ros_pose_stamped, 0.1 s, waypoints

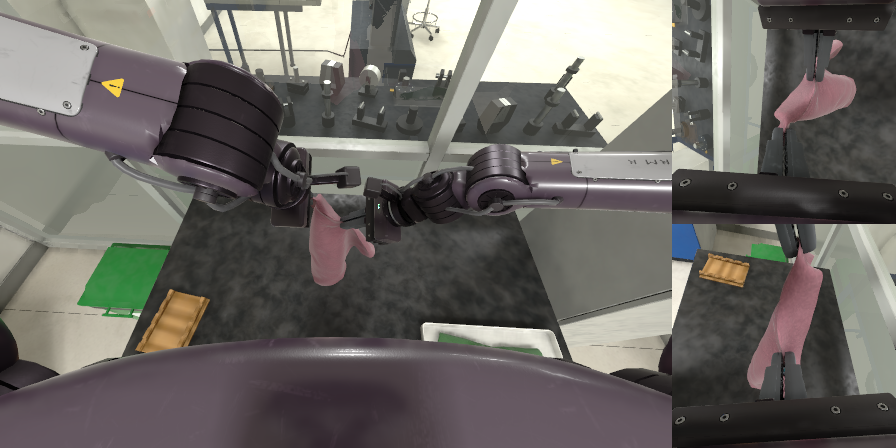R 414 -24 1163, 22 67 -71, 96 -3 26, 2. L 413 54 1249, 49 -10 -86, -87 3 -50, 2. Base. Head 0 58. Camera 125 -1 1622, 53 0 -85, 0 -100 0
right_pose: {position: {x: 0.4136, y: -0.0237, z: 1.1627}, orientation: {x: -0.631, y: -0.676, z: -0.345, w: 0.161}}
right_gripper: {position: 0.0019}
left_pose: {position: {x: 0.4126, y: 0.0540, z: 1.2490}, orientation: {x: -0.662, y: 0.702, z: -0.214, w: 0.149}}
left_gripper: {position: 0.0022}
base: {forward: 0.0000, left: 0.0000, turn_left: 0.000}
head: {pan: 0.000, tilt: 1.011}

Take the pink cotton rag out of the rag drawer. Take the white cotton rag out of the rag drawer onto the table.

right_pose: {position: {x: 0.4126, y: -0.0252, z: 1.1610}, orientation: {x: -0.633, y: -0.679, z: -0.338, w: 0.154}}
right_gripper: {position: 0.0359}
left_pose: {position: {x: 0.4121, y: 0.0542, z: 1.2490}, orientation: {x: -0.663, y: 0.702, z: -0.214, w: 0.149}}
left_gripper: {position: 0.0002}
base: {forward: 0.0000, left: 0.0003, turn_left: 0.001}
head: {pan: 0.006, tilt: 1.013}
